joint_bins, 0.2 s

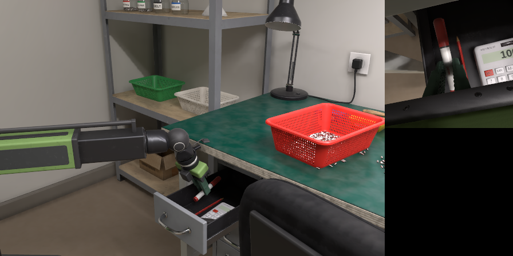R joints 78 169 17 -67 -38, 281 -755 61, 34 -32 -88, -68 -73 0, 16. Torso joints 283. Camera -849 -755 730, 93 3 -36, 3 -100 -1

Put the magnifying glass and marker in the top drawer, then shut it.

128 130 127 127 130 0 129
